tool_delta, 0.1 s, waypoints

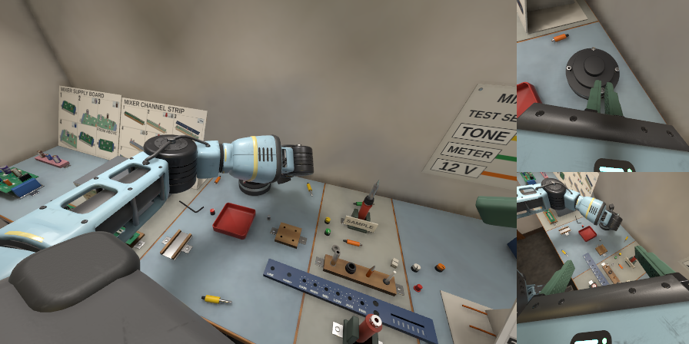R 214 91 131, -39 61 69, 71 -27 65, 110. L 33 446 561, -37 69 62, 87 1 50, 9. Base. Head 30 38. Camera 537, 0 62 79, 100 0 0

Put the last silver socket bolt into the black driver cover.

R501500500500500500500 L490490510499500501492 B500500500 E495499
